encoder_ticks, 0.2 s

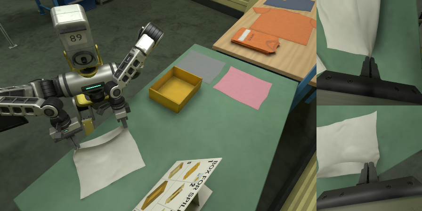R joints 136 45 -113 125 -73 73 -115, 382 -138 905, 31 8 -95, 16 -99 -3, 2. L joints 156 18 -131 124 -52 57 159, 344 90 887, 22 6 -97, -97 8 -22, 2. Torso joints 218. Base. Camera 868 27 1622, -59 27 -76, 40 92 2
3600,2562,764,3468,1214,2881,744,2,3821,2257,556,3458,1461,2695,3857,2,218,0,0,2048

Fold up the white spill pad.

3587,2521,772,3373,1254,2913,688,2,3785,2277,558,3392,1470,2739,3806,4,219,0,0,2048
